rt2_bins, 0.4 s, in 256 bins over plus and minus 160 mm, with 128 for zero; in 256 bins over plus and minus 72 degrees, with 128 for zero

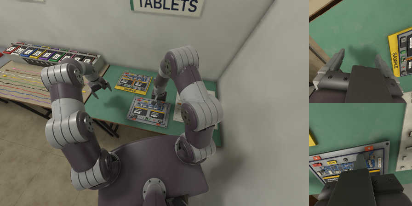R 416 -131 32, 1 0 -100, -44 -90 -1, 0. L 545 243 87, 1 0 -100, 50 -87 1, 94. Base. Camera 7 -13 720, 51 -11 -85, -21 -98 0

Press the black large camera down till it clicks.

0 130 128 140 128 128 128 255 129 128 128 128 128 128 0 128 128 128
